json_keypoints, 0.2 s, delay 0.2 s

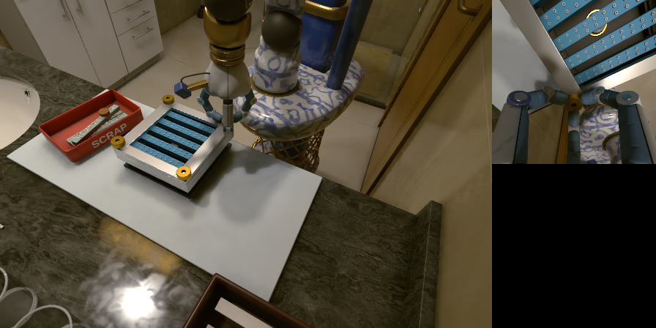R 400 110 82, 2 0 -100, -72 -69 -1, 21, tips 0 -19 132, 16 9 133, -16 9 132. Camera 722 414 481, -51 -39 -77, -65 76 4
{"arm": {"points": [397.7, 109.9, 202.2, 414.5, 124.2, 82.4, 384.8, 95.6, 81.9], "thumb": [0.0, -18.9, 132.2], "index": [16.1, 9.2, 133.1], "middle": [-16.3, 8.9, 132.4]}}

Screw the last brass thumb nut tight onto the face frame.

{"arm": {"points": [398.9, 109.8, 203.0, 410.9, 117.4, 83.1, 390.2, 101.3, 82.9], "thumb": [0.0, -16.8, 131.1], "index": [13.2, 8.1, 131.7], "middle": [-12.3, 5.9, 129.9]}}
